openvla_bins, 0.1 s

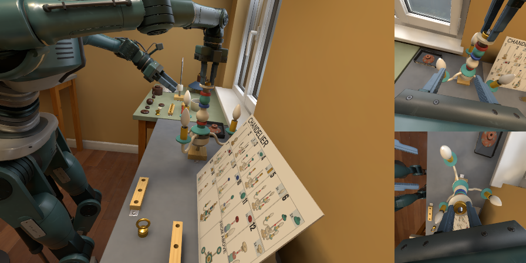R 38 -187 788, -13 90 42, 89 -8 44, 28. L -95 -181 850, 76 58 30, 2 44 -90, 69. Base. Camera 483, 12 -90 -42

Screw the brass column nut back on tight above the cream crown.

128 128 128 123 166 145 0 128 128 128 128 128 128 159 128 128 128
